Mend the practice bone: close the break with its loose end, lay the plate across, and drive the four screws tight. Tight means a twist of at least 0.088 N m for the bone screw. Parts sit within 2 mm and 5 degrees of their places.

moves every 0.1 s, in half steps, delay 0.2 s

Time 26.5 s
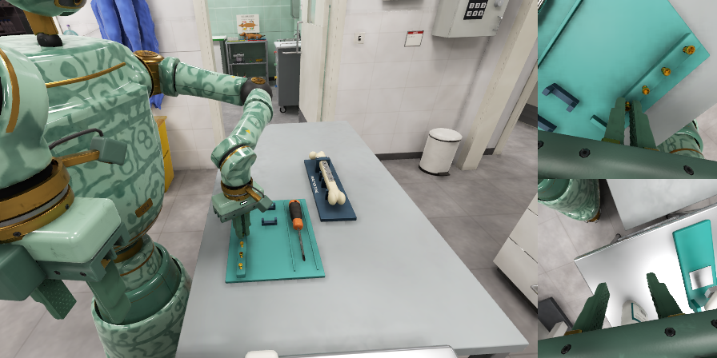C533 R453563288500600500600500492051e389522256 L479618367500600500416500446008e489551440

L501456501e504476501
L504446507500496500500e505470510
L513442518500492500500
L537458546500482500500
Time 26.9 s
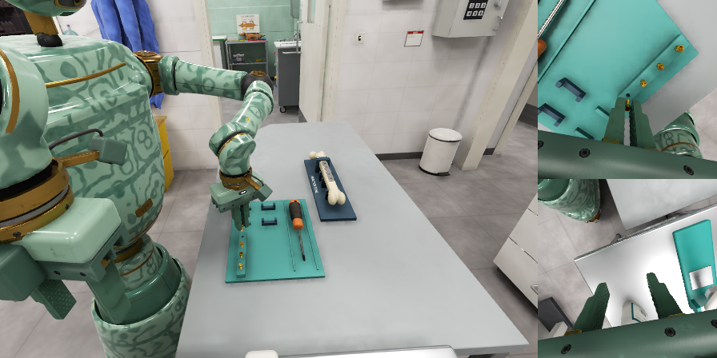C533 R453563288500600500600500492051e389522256 L479609368500600500417500445008e490546441

L559478569501472501500
L570488583501466501500
L572492587500466500500
L572494587500466500500
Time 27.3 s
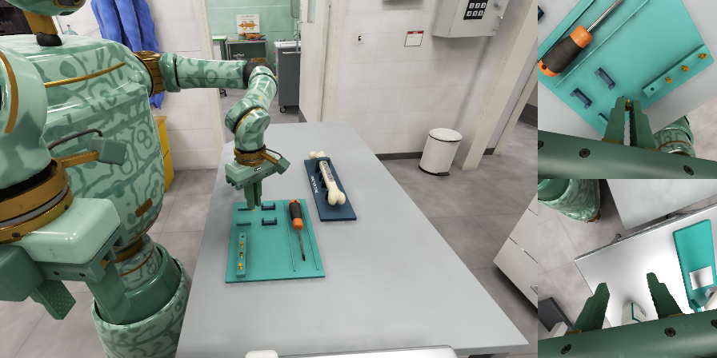C533 R453563288500600500600500492051e389522256 L491603381499600500428500431008e490540454

L575494587500464500500
L575494587501464499500
L575492587501464499500
L572492587500466500500
